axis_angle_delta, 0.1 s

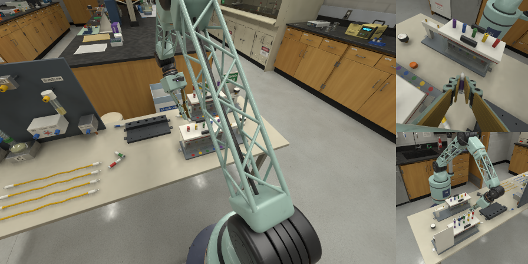R 707 -124 104, -56 -7 -82, -21 98 6, 13. Base. Camera 50 170 682, 61 -35 -71, -50 -87 0

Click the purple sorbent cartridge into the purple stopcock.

position: -1.4 -1.0 2.8; rotation: 0.58 -0.70 0.42 9.4; gripper: 0.0
base: 0.0 0.0 0.0
